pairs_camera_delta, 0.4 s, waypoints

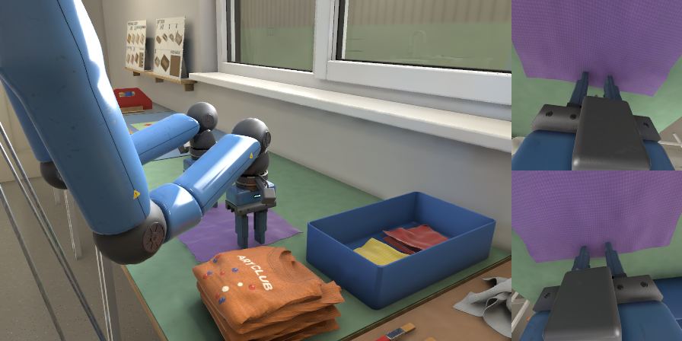R -10 146 868, 0 95 31, 84 -17 51, 32. L -128 85 1046, 0 95 32, -85 17 -51, 32. Base. Camera 1209, 0 -95 -32

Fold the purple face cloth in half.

R: position x=+0 y=+2 z=+1 grip=-7 | L: position x=+0 y=+2 z=+1 rotation rx=-0.1 ry=-0.2 rz=+0.5 grip=-6 | base forward=+0 left=+0 turn_left=+0.0
